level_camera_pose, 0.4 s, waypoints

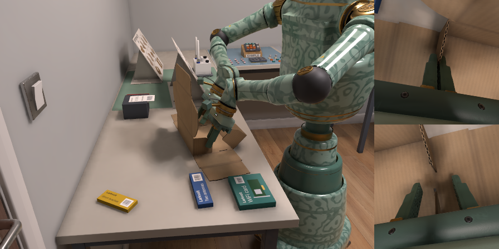R 37 535 1172, -55 82 -16, -29 -1 96, 50. L 56 527 940, -44 89 -13, -28 0 96, 2. Base. Camera 1370, -2 43 90, 100 4 0
R509634543445582484471499596050 L514632485456589487472500596002 B500500500

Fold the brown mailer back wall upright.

R498637539445582484472499596050 L514634485458590488472500596000
